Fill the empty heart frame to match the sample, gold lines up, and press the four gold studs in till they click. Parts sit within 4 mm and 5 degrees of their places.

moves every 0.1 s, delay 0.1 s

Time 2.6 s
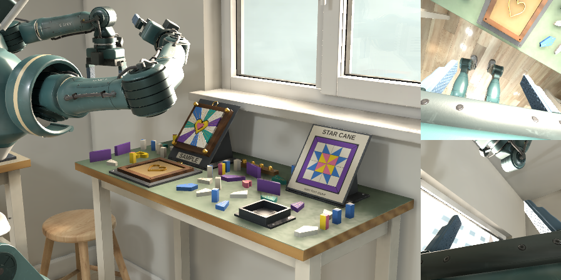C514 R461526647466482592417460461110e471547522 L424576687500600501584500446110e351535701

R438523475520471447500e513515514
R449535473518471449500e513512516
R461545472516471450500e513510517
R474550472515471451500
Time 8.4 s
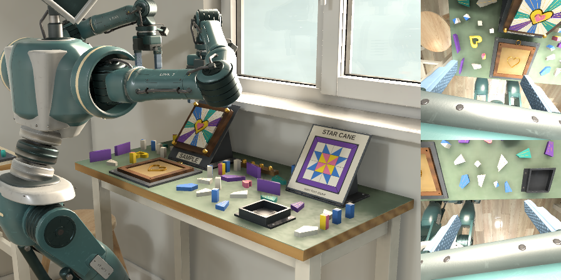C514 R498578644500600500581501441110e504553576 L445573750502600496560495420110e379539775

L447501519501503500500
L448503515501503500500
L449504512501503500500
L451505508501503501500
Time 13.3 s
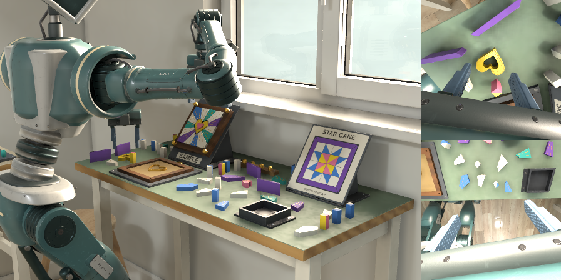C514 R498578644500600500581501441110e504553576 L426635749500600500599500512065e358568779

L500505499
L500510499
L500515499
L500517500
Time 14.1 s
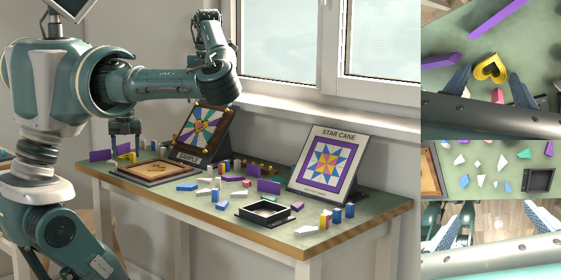C514 R498578644500600500581501441110e504553576 L426643748499600500599501512065e359572778

hold
hold
L500499500500500499494
hold
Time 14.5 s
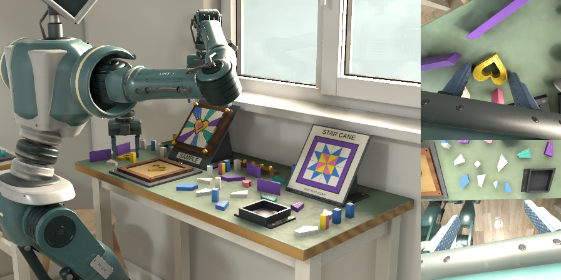C514 R498578644500600500581501441110e504553576 L426644748500600500599500512065e359572778

L500500500
L500500500500500500494
hold
L500500500
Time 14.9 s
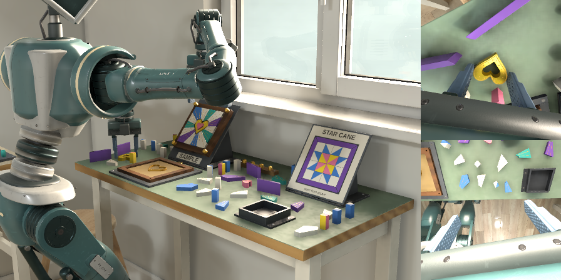C514 R498578644500600500581501441110e504553576 L426643748500600500599500512057e358572778

hold
L500500500500500500494
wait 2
L500494500
L501486500
L502477501500498500500
L505473501500494501500
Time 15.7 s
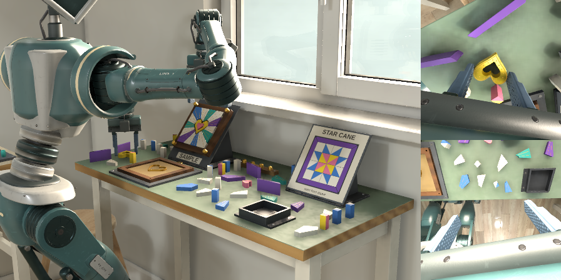C514 R498578644500600500581501441110e504553576 L426639749500600500599500513057e358571778

L514475502500485501500
L524481502499475500500
L534490500499464499500
L540497496499457499500
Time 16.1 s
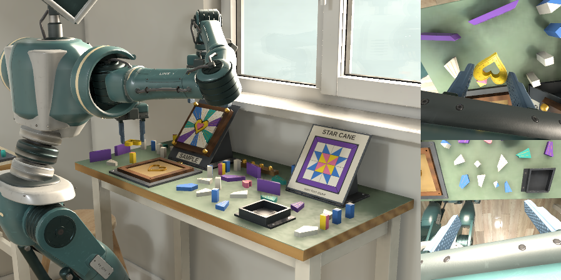C514 R498578644500600500581500441110e504553576 L434630749501600499592500540057e363568779

L539500486499454499500e538505495
L533500476499454498500e536504493
L523500467500454498500
L515500461500454498500
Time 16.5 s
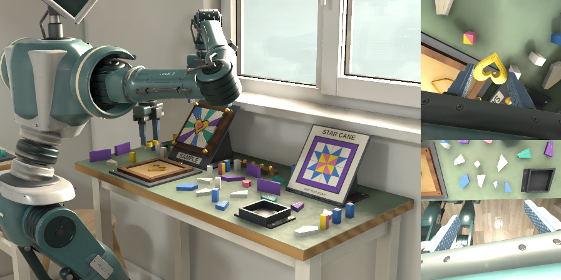C514 R498578644500600500581500441110e504553576 L449629742503600499545500589057e378570777

L509500458500454498500
L505500458500454498500
L505501459500454498500
L506502461501455499500
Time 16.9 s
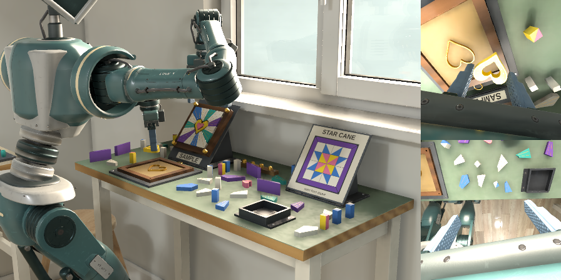C514 R498578644500600500581500441110e504553576 L453630724507600502479499598057e390574772

L508509468501463499500
L509516477501473499500
L506518488500484500500
L503515495500493500500
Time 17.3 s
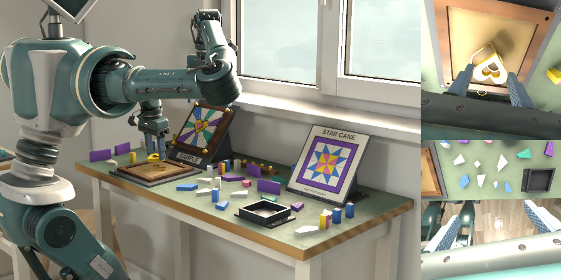C514 R498578644500600500581500441110e504553576 L456634711506600507435499576057e402581764

L501508499
hold
hold
L500501498
L501502497
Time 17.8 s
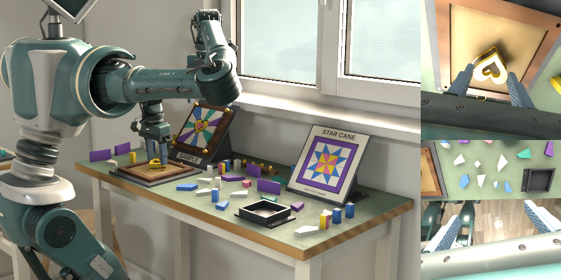C514 R498578644500600500581501441110e504553576 L456637711506600507433499574057e403583763

hold
L500501499
L499502500
L499503500
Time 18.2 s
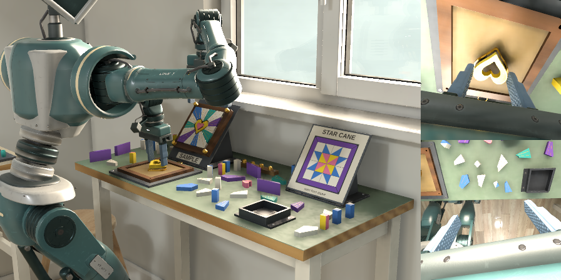C514 R498578644500600500581501441110e504553576 L457638710506600507433499574057e403583762

hold
L499501499
hold
L499500499
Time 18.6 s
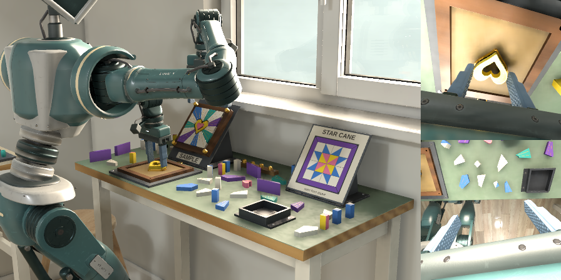C514 R498578644500600500581501441110e504553576 L456639710506600507433499574057e403584762

L499500499498500501500
L500501500497500503500
L500502500497500503500
L501502500497500503500
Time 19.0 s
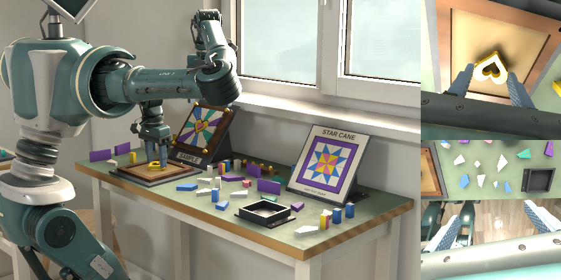C514 R498578644500600500581501441110e504553576 L456639709505600505433500574057e403584762

L501503501
L501503500499500501500
hold
hold
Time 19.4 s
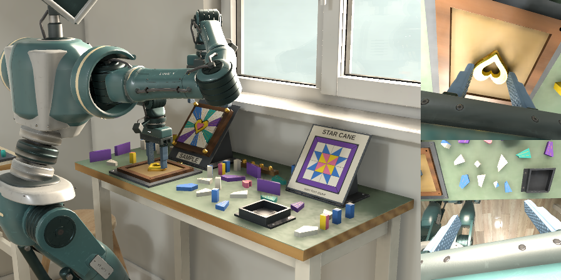C514 R498578644500600500581501441110e504553576 L456640709501600502433499574057e403585762

hold
L500500501500500500510
L500500501500500500505
hold
hold
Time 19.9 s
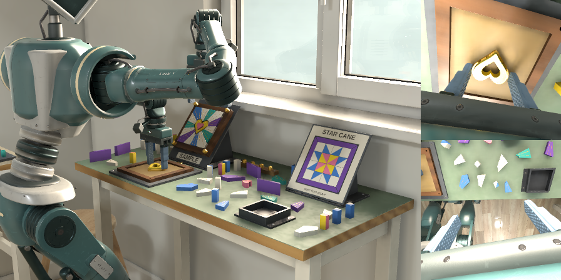C514 R498578644500600500581501441110e504553576 L456640710501600502433499574062e403585762

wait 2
L499494501500499500500
L498488505500496500500
L495482516500490500500
L491481527500484500494
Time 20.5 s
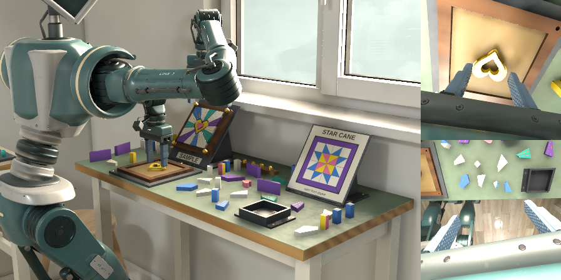C514 R498578644500600500581501441110e504553576 L456638711501600502431499572062e402584763

L488485541500476500500
L486492551499470501500
L487497557499467501494
L490500558500466500500
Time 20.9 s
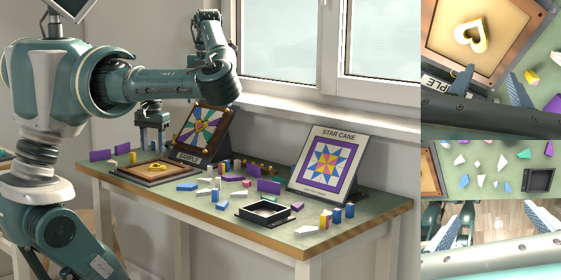C514 R498578644500600500581501441110e504553576 L451631727500600501411500545056e390581770

L493500558500466500494
L496500559500467500500
L499500560500467500494
L502500560500466500500
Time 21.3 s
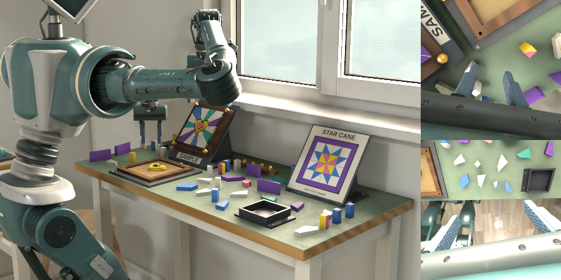C514 R498578644500600500581501441110e504553576 L448631753500600500400500496044e376579775

L505500559500466500494
L508501556500468500500
L509503547500473500497
L508506536501479500500
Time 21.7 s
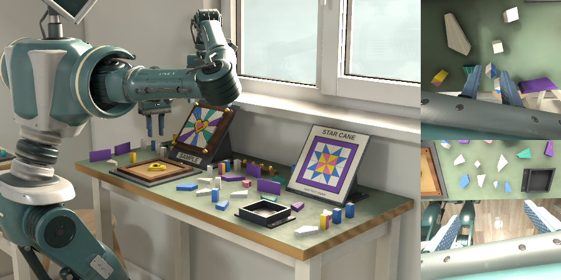C514 R498578644500600500581500441110e504553576 L450631778500600499415499448032e375578776

L505508522501487500500
L504508510501494500500
L502505503
hold
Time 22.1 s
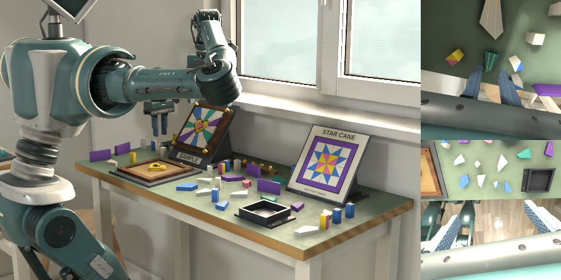C514 R498578644500600500581500441110e504553576 L452634789500600500428499430029e378578775

hold
hold
hold
L500505501
L499511502
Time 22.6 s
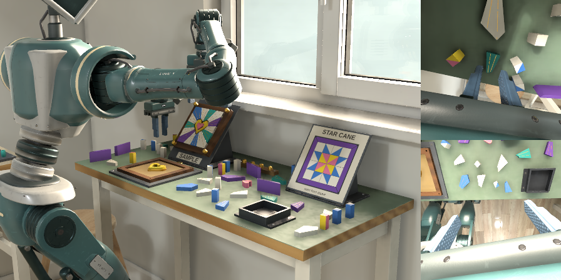C514 R498578644500600500581501441110e504553576 L452635789500600500428500430029e379578775

L499516501
L500517500
L501514500
L500510500
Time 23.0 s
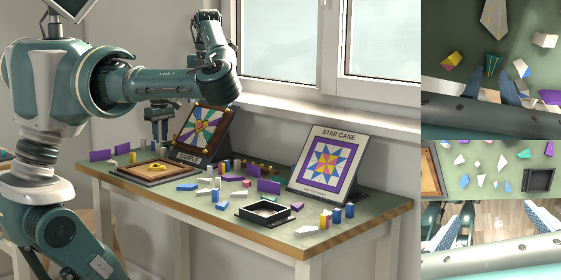C514 R498578644500600500581501441110e504553576 L452641790500600500428500430029e379581774

hold
L500501500
L500500500500500499496
hold
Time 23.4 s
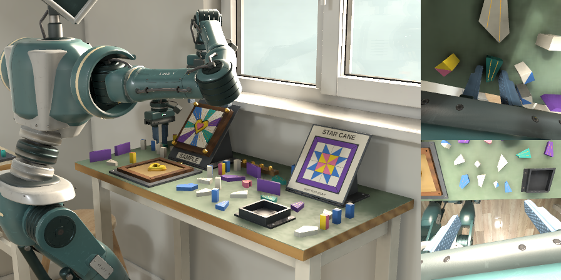C514 R498578644500600500581500441110e504553576 L452643790500600500428500430029e379582773

L500500500500500500496
hold
L500500500500500500496
hold
